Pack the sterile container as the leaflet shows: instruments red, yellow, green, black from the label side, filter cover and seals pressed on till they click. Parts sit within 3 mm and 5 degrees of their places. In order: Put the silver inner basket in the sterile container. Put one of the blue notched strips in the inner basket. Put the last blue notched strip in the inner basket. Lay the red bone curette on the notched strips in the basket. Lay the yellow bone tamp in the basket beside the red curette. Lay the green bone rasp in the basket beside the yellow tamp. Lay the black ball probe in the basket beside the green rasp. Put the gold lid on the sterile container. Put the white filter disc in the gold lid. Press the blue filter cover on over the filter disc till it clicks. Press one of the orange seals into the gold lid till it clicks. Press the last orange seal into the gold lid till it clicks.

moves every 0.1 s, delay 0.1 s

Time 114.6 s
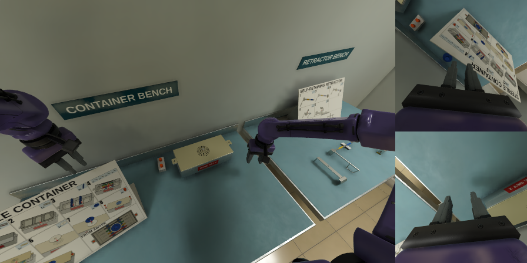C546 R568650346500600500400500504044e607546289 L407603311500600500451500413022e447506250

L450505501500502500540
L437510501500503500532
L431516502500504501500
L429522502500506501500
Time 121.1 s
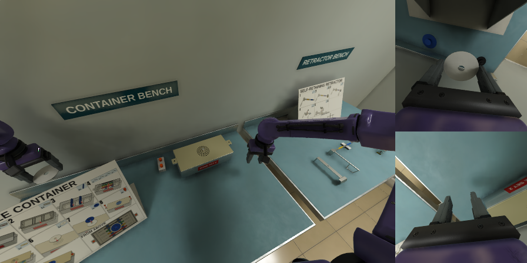C546 R568650346500600500400500504044e607546290 L363624318498600502417500444079e408520265

L555451504498493498500
L549457504499494498500
L539466503499495499500
L526478502
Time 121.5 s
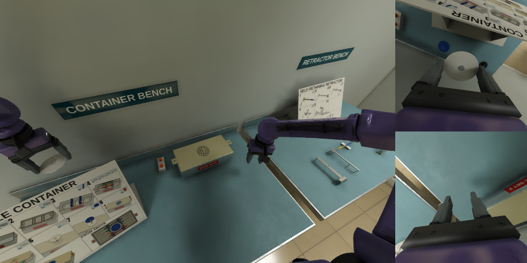C546 R568650346500600500400500504044e607546290 L379609319499600501422500438079e422512259

hold
L505496501
hold
hold
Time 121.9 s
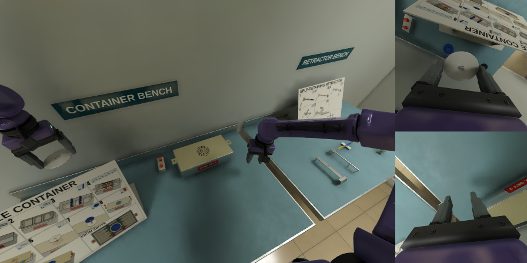C546 R568650346500600500400500504044e607546290 L386603319500600500423500436079e427509257

hold
B499500499
B492500489
B479501471
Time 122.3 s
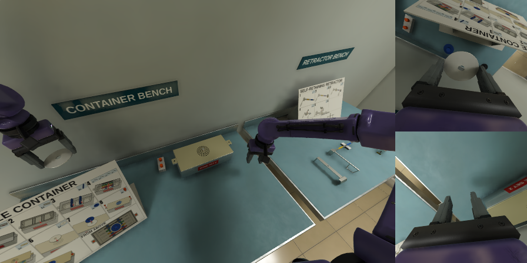C546 R568650346500600500400500504044e607546289 L386603320500600500423500436079e427509257

R501499497 L501499498 B466501453
R504498494 L504496495 B459502445
B460502447
B469501457
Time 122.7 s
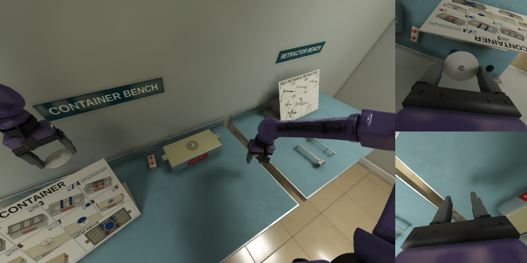C546 R568650346500600500400500504044e607546289 L386604320500600500423500436079e427510257

B483501478
R495502506 L495505506 B496500489
R495502507 L495505506 B501500483
B502500465
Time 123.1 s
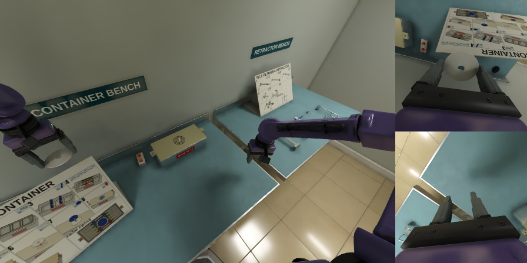C546 R568649346500600501400500504044e607547291 L386603320500600500423500436079e427510259

R503500499 L503498499 B500500448
L506496497 B500500436
B499500430
R501500499 B500500429
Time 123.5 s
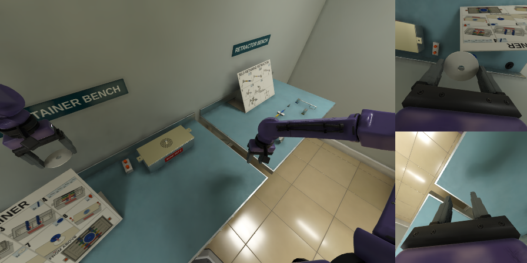C546 R568650346500600500400500504044e607546290 L386603320500600500423500436079e427510257

B500500434
L498501501 B500500443
B500500456
R500499499 B500500471
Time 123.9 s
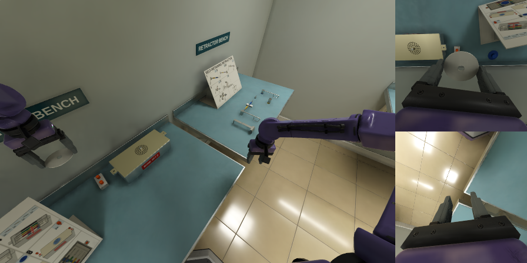C546 R569650346500600500400500504044e608546289 L386604320500600500423500436079e427510257

R499499500 L499499498
R496499501 L497501498
L496501499
hold
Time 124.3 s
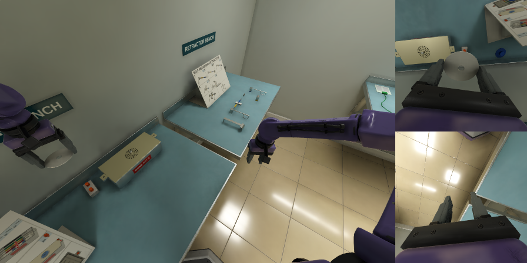C546 R568650346500600500400500504044e607546289 L386603320500600500423500436079e426510257

hold
hold
L507510509500498500500
L512521520501496500500
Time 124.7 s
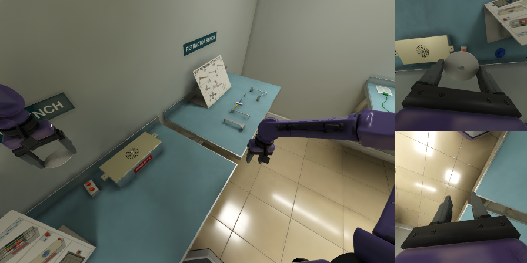C546 R568650346500600500400500504044e607546290 L386603320500600500423500436079e427510257

L519535532501494501500
L524544540501492501500
L529549545501491501500
L531551547501491501500
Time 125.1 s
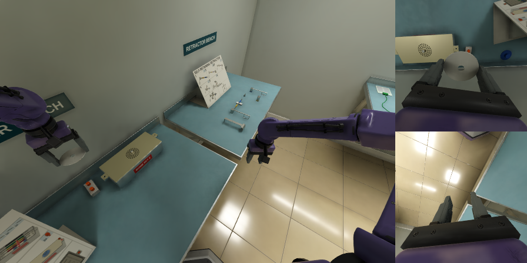C546 R568649346500600500400500504044e608546290 L391612328499600500427500432079e428513266

L531552548502491501500
L530552548502491501500
L530552548502491501500
L530552548502491501500
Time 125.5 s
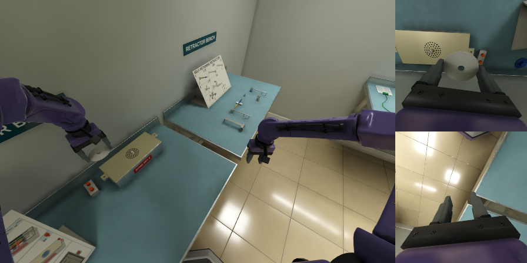C546 R568650346500600500400500504044e607546290 L400628342498600501434499425079e431524280

L530552547502490501500
L530550546502491501500
L526544540502492500500
L521535532502494500500
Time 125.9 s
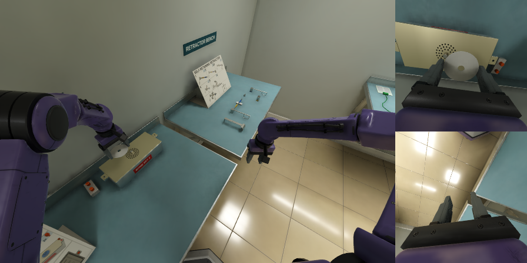C546 R568650346500600500400500504044e607546289 L409644357497600502442499418079e435540293

L514523521
L508511511501498500500
L503504504
hold
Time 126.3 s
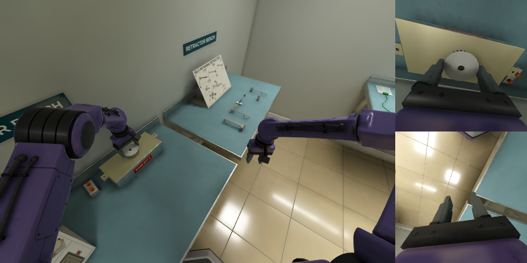C546 R568650346500600500400500504044e607546289 L415653365496600503447500416079e437550298

hold
hold
L498506501
L496512502501500501500
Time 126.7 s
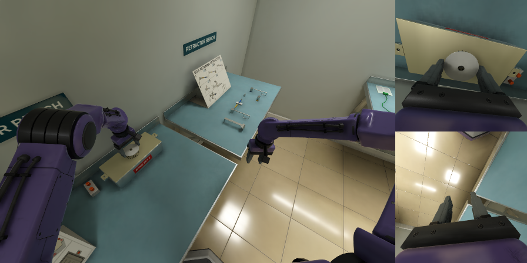C546 R568650346500600500400500504044e607546290 L415654366496600503447501415079e437551298

L496515502
L498515502
L499513501
L500512500
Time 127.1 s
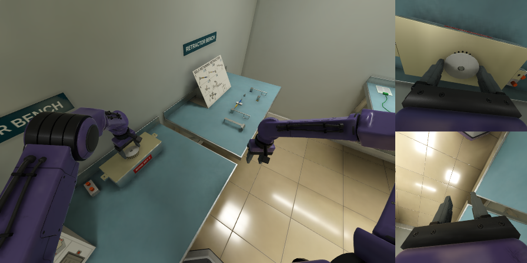C546 R568650346500600500400500504044e607546290 L414658366496600504447501415079e437554299

L500511500
hold
hold
hold
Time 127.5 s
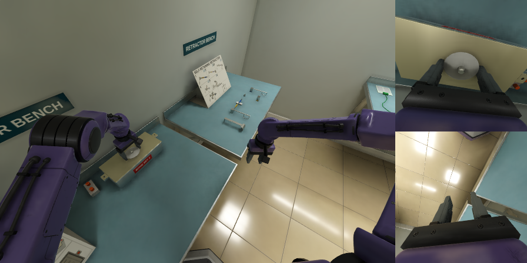C546 R568650346500600500400500504044e607546289 L414661366496600503447500415079e437556299

hold
L500499500500500500513
hold
hold
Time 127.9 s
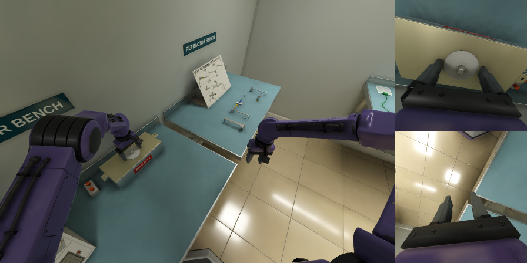C546 R568650346500600500400500504044e607546290 L414661366496600504447501415092e437556300

hold
L500491499500499500500
L499477498
L496461493500497500500
L491448483500494500500
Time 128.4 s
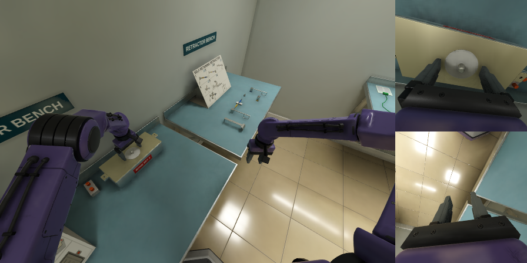C546 R568650346500600500400500504044e607546289 L414659366495600504447501415092e437554299

L485442472500490500500
L479442461500487500500
L474446454500484500500
L471450449499482501500e506452466
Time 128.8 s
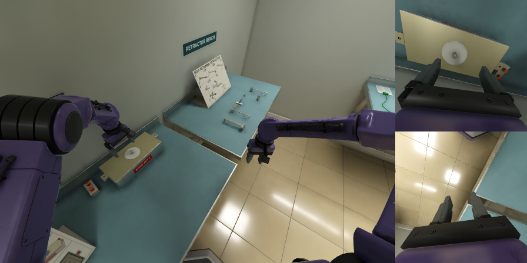C546 R568650346500600500400500504044e607546290 L410642360495600504455501411092e437539293

L470454446499481501500e507457464
L469455444499480501500e507461464
L468457443499480500500e505465463
L466459443499479500500e503468464
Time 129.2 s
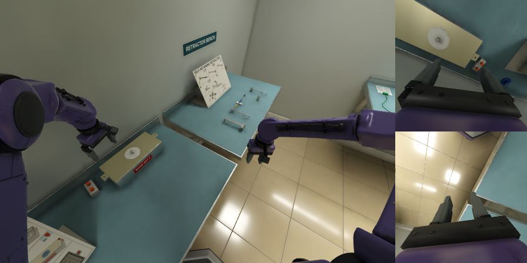C546 R568650346500600500400500504044e607546289 L401627344494600503473501404092e439525281

L463462442499479500500e502473466
L460465443499478501500e500477468
L457468443499478501500e498482471
L455472444499477501500
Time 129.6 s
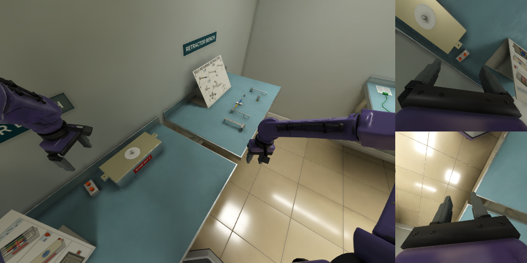C546 R568650346500600500400500504044e607546290 L390614326493600501495501400092e440515270

L452476444499477501500
L448480445499476501500
L445485446499476501500
L442491448499476501500
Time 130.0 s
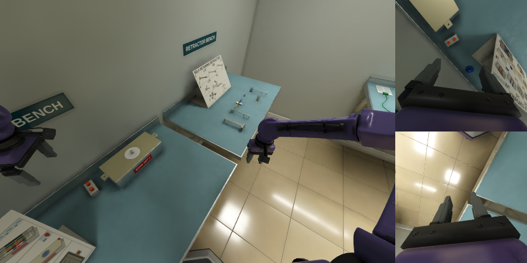C546 R568649346500600500400500504044e607546290 L375606309492600499520501402092e437511263

L441496450499476501500
L440501452499476501500
L441511454499476501500
L444523457499478501500
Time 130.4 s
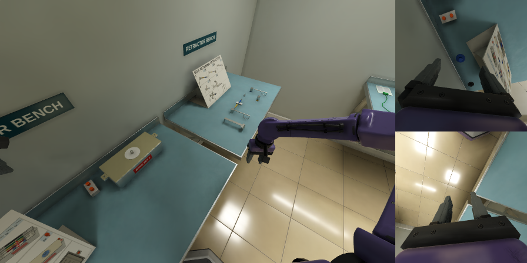C546 R568649346500600500400500504044e607546290 L357603293492600497544501410092e429511261

L451539462499481501500
L460553469499485501500
L470564477499489501500
L480570486499493502500
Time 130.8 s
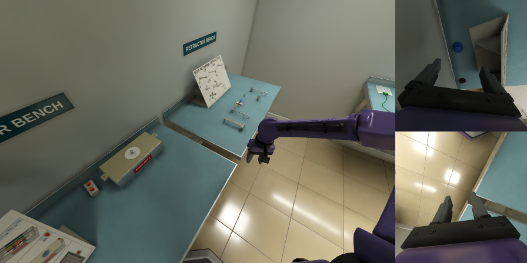C546 R568649346500600500400500504044e607546290 L342613281493600495563500422092e415516264

L489574492
L495576496500498501500
L498576498500499501500
L499576499
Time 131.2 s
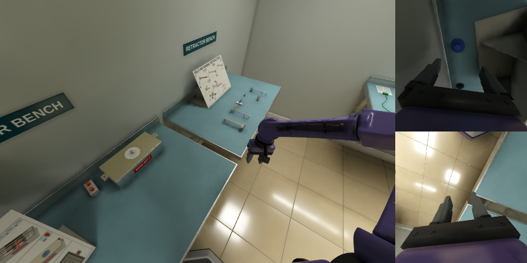C546 R568649346500600500400500504044e607546289 L337635277493600493568500426092e403526268

L499570499
L500560500
L500543500
L500525500
